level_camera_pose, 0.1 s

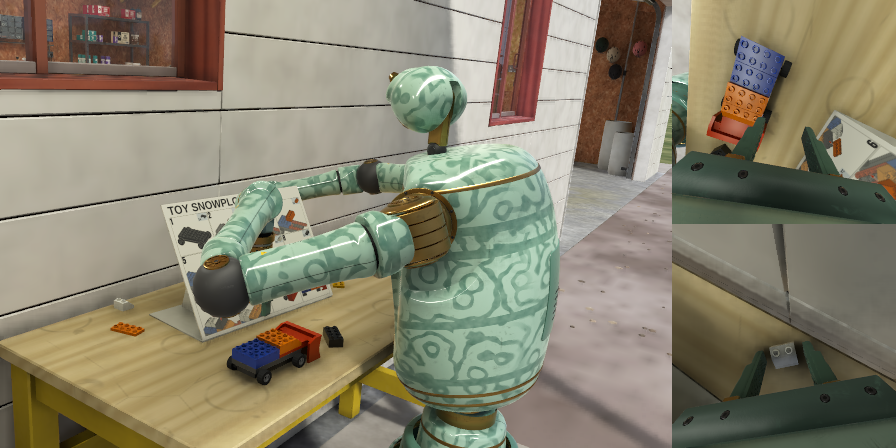R -225 571 1710, -34 94 -4, -13 -1 99, 51. L -130 485 1193, -1 100 0, -88 -1 47, 52. Base. Camera 590, 2 25 97, 100 -8 0
R444643678466594496487499599051 L468621548499600500412499547052 B500500500

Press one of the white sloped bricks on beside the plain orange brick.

R444643677466594496487499599051
